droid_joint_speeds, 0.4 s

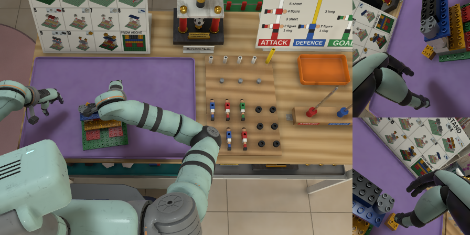R joints 52 28 -50 117 67 -126 112, 457 -43 940, 1 1 -100, 100 3 1, 44, tips 13 11 104, 20 67 105, 5 68 105. L joints 34 48 -31 116 82 -95 41, 440 181 896, -13 10 -99, -76 63 16, 33, tips 13 -8 106, 13 -71 108, 5 -37 60. Torso joints 272. Base. Camera 19 -237 1949, 35 0 -94, 1 -100 0

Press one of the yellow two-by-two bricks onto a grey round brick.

[-0.33, 0.23, -0.11, -0.16, -0.59, 0.73, -0.35, 0.45, 0.000, 0.000, 0.000, 0.000, 0.000, 0.000, 0.000, 0.000, 0.000, 0.37, -0.29, -0.35, -0.37, 0.22, -0.19, -0.37, 0.52, 0.000, 0.020, 0.000, 0.000, -0.022, 0.000, 0.000, 0.000, 0.002, 0.000, 0.000, 0.000, 0.000]
